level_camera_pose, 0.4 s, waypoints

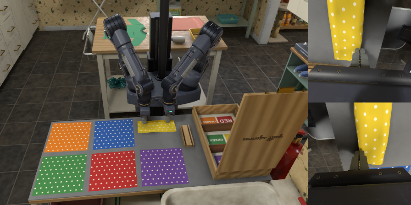R -33 926 1007, 0 100 0, 11 0 -99, 2. L 90 926 1021, 0 100 0, -11 0 99, 2. Base. Camera 946, 1 62 78, 100 -2 0
R492731502500600500511500401002 L522731505500600500489500599002 B500500500

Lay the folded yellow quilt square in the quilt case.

R494711481500600500511500401000 L525711485500600500489500599000
